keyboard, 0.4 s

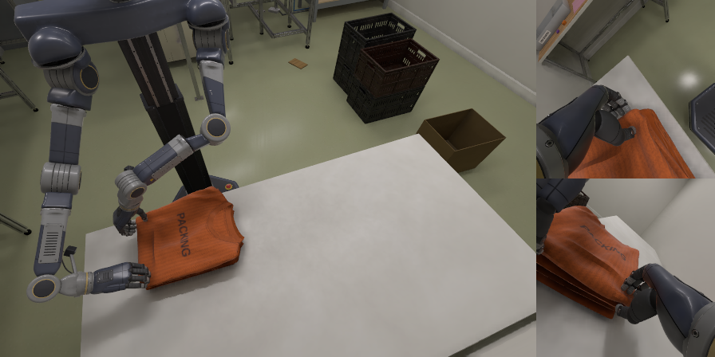R -422 863 232, 29 95 10, 90 -31 32, 29, tips 15 25 124, 21 68 125, 4 69 125, -13 69 122, -28 71 110. L -480 862 425, 20 98 7, 92 -21 33, 30, tips 15 -24 124, 21 -69 125, 4 -69 125, -13 -70 122, -28 -72 110. Base. Camera 1748, -1 81 58, 100 1 0

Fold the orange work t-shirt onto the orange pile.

R> a6 r6 s1 z11 thumb 0 -4 0 index 0 4 0 middle 0 4 0 ring 0 5 0 little 0 5 0 L> a6 r6 s2 z11 thumb 0 5 0 index 0 -6 0 middle 0 -6 0 ring 0 -5 0 little 0 -5 0
